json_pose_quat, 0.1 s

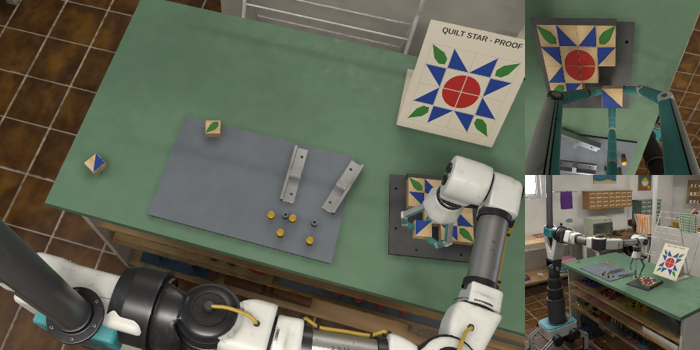R 420 -597 81, 0 1 -100, -93 36 0, 41, tips 0 -28 199, 24 13 199, -22 12 199. Base. Camera -82 -333 1333, 39 10 -91, 25 -97 0
{"arm": {"position": [0.420, -0.597, 0.081], "rotation": [0.001, -0.566, 0.824, 0.003], "gripper": 0.041, "thumb": [0.000, -0.028, 0.199], "index": [0.024, 0.013, 0.199], "middle": [-0.022, 0.012, 0.199]}, "base": [0.000, 0.000, 0.000]}

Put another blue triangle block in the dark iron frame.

{"arm": {"position": [0.424, -0.624, 0.071], "rotation": [0.001, -0.565, 0.825, -0.002], "gripper": 0.026, "thumb": [0.000, -0.022, 0.198], "index": [0.017, 0.006, 0.197], "middle": [-0.019, 0.009, 0.198]}}
